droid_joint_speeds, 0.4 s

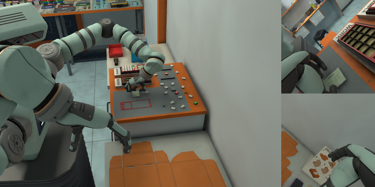R joints 27 116 28 102 149 -115 67, 364 -376 1307, 0 0 -100, 100 0 0, 81, tips 13 -10 103, 18 89 104, 3 90 105. L joints 92 66 -96 92 -99 120 3, 418 293 934, 0 7 -100, 100 6 0, 23, tips 13 -15 90, 14 -64 91, 5 -37 63. Torso joints 242. Base. Camera 448 -695 1666, 0 80 -60, 100 -2 -4

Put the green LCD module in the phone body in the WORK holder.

[0.00, 0.00, 0.00, 0.00, 0.00, 0.00, 0.00, 0.00, 0.000, 0.000, 0.000, 0.000, 0.000, 0.000, 0.000, 0.000, 0.000, -0.05, -0.03, 0.00, -0.03, 0.00, -0.05, 0.01, 0.71, 0.000, 0.000, 0.000, 0.000, 0.000, 0.000, 0.000, 0.000, 0.000, 0.000, 0.000, 0.000, 0.000]
